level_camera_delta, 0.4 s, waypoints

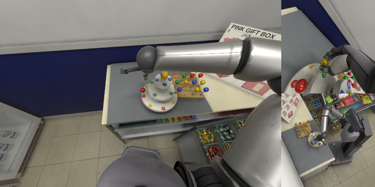R 26 360 344, 5 100 1, 8 -2 100, 19, tips 13 24 104, 19 55 105, 5 56 105, -8 36 47. Base. Head 9 56. Camera 511, 0 83 55, 100 0 0

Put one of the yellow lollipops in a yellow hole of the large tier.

R500502498499500497485t500511497i500496499m500493498r500500500 B500500500
